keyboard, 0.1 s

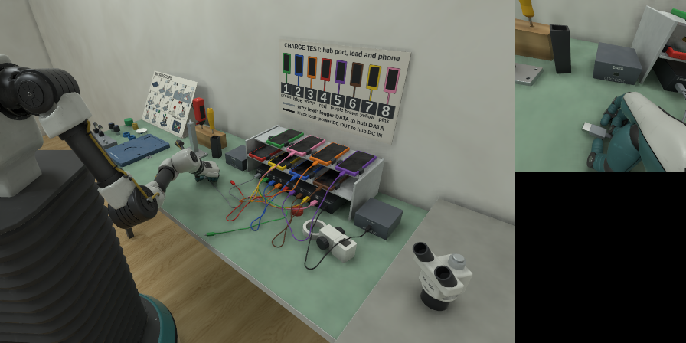R -240 695 1084, -24 90 37, 84 0 55, 11, tips 18 28 106, 17 66 108, 6 43 74, -10 40 66, -22 39 60. Base. Camera 1442, -2 52 85, 100 4 0

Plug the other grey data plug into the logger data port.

> x1 thumb 1 2 0 index 1 -2 0
